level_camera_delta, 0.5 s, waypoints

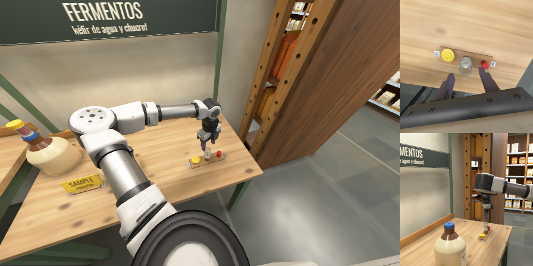R 43 537 436, 0 100 0, 74 0 67, 56. Base. Camera 669, 0 72 70, 100 0 0

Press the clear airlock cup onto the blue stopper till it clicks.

R499554498500500500500 B500500500
